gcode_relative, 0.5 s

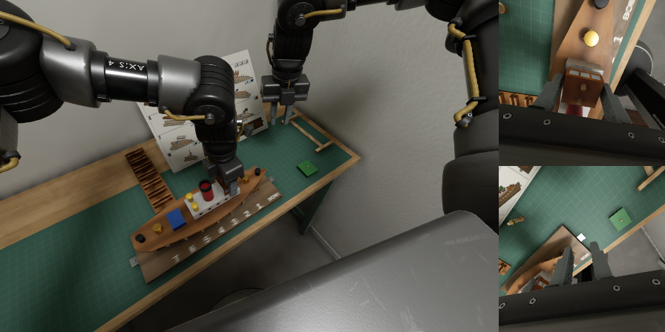R 530 -260 216, 0 0 -100, -25 -97 0, 27. L 432 -70 130, 1 0 -100, -96 -26 -1, 57. Base. Camera 121 -25 599, 58 -20 -79, -33 -94 0

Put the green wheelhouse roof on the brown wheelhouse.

T1 G91 G1 X-12.1 Y-24.1 Z-34.5 A0.0 B0.0 C-13.4 S66.5
T2 G91 G1 X1.1 Y2.0 Z35.4
